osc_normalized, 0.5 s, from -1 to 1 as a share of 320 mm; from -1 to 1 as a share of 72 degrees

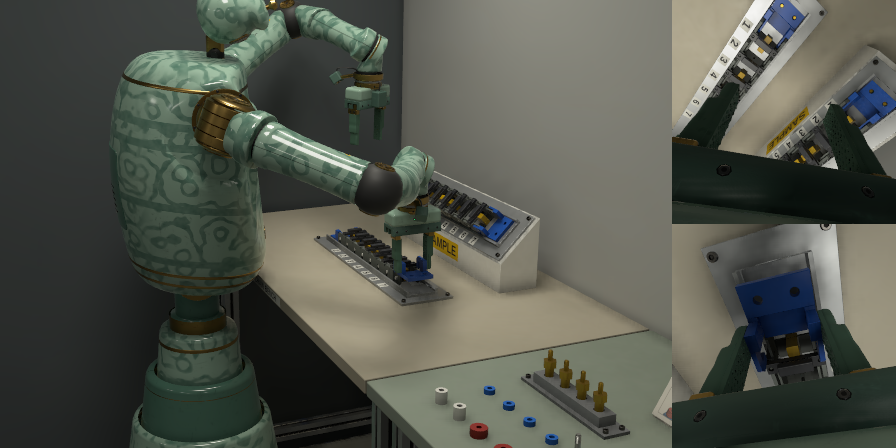R 447 -154 60, 1 -2 -100, -98 -18 -1, 57. L 419 168 272, -2 2 -100, 79 61 0, 76. Base. Camera -91 -2079 727, 18 94 -28, 98 -19 0

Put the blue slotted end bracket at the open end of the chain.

[-0.005, -0.001, -0.066, 0.000, -0.001, 0.013, 0.14, 0.000, 0.000, 0.000, 0.000, 0.000, 0.000, -0.37, 0.000, 0.000, 0.000]
